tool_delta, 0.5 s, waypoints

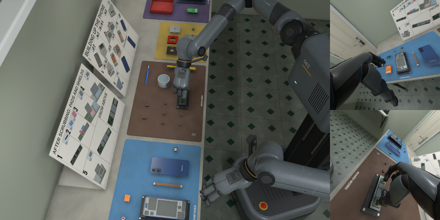R 77 1206 949, -1 100 1, -24 1 -97, 12, tips 17 26 108, 26 66 109, 6 43 73, -13 40 65. L 174 1008 406, 0 100 0, 96 0 28, 96, tips 17 13 122, 29 -106 123, 6 -107 125, -18 -107 121. Camera 2074, 0 82 58, 100 1 0

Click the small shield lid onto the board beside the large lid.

R550622499500500500497t500502500i499498499m500501502r500500502 L500500500
